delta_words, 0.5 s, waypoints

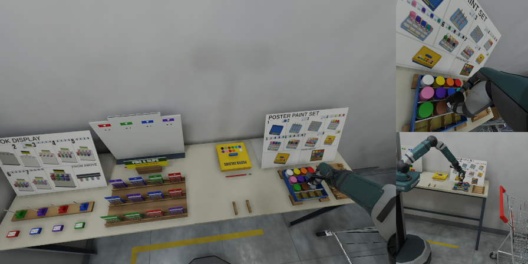R 524 715 298, 3 100 -3, 56 1 83, 15, tips 15 25 124, 15 67 125, 7 45 63. Base. Head 83 52. Camera 825, 0 78 62, 100 0 0

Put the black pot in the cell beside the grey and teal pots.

R right 61 down 6 away 2 tipaway 1 cw 5 close 15t501513497i502488497 B500500500
